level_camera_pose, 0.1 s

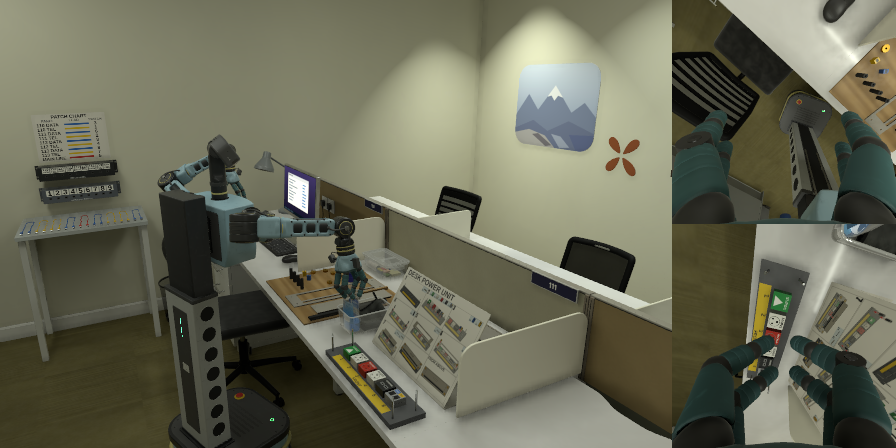R 39 679 1492, 13 98 -14, 77 -1 64, 15, tips 19 -17 130, 19 14 129, -19 13 129, -19 -14 129. L -499 545 2278, 0 100 1, 91 1 -42, 112, tips 19 66 131, 19 -66 131, -19 -66 131, -19 66 131. Base. Camera 1672, -1 28 96, 100 2 0
R510670623513598486577499564015t500500500i500500500m500500500r500500500 L375636820500600501591501458112t500500500i500500500m500500500r500500500 B500500500

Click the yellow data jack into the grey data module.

R505654639515598487568500574025t500496501i500506502m500507502r500494502 L375636820500600500591500458112
